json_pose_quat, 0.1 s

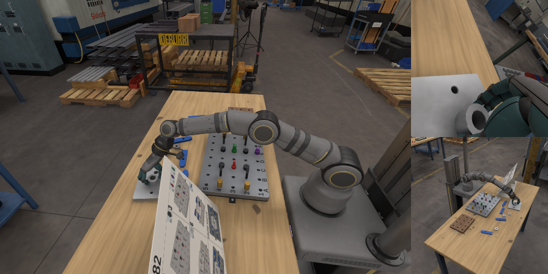R 679 0 32, 0 0 -100, 77 64 0, 37, tips 13 14 104, 18 63 105, 3 64 105. Base. Camera 408 481 633, 11 -78 -61, -99 -13 -1
{"arm": {"position": [0.679, 0.000, 0.032], "rotation": [0.001, -0.425, -0.905, -0.001], "gripper": 0.037, "thumb": [0.013, 0.014, 0.104], "index": [0.018, 0.063, 0.105], "middle": [0.003, 0.064, 0.105]}, "base": [0.000, 0.000, 0.000]}

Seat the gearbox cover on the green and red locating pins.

{"arm": {"gripper": 0.003, "thumb": [0.014, 0.039, 0.098], "index": [0.017, 0.045, 0.101], "middle": [0.004, 0.053, 0.103]}}
